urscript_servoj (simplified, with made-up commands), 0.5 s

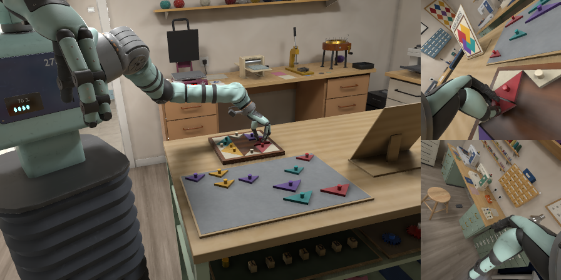R joints 122 48 -92 94 -116 87 -131, 503 -43 443, 0 0 -100, 100 0 0, 81, tips 13 -10 103, 18 89 104, 3 90 105. L joints -39 37 51 79 91 -60 -18, 60 721 37, 0 1 -100, -85 -53 0, 4, tips 12 -28 104, 20 -45 106, 5 -44 104. Torso joints 367. Base. Camera 829 -135 522, -73 57 -39, 64 77 -6
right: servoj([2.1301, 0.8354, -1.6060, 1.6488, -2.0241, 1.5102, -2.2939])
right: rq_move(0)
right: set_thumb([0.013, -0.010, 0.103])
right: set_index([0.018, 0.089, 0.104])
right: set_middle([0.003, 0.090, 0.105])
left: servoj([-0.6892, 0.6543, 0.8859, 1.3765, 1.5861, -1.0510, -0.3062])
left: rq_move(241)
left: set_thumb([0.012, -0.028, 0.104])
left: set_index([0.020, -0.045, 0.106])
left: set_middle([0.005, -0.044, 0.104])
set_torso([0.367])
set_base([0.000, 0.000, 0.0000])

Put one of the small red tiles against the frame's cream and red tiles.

left: servoj([-0.6623, 0.6686, 0.8776, 1.3367, 1.5841, -1.0470, -0.3224])
left: rq_move(255)
left: set_thumb([0.012, -0.031, 0.103])
left: set_index([0.020, -0.042, 0.105])
left: set_middle([0.005, -0.043, 0.104])
set_base([0.000, 0.000, 0.0001])
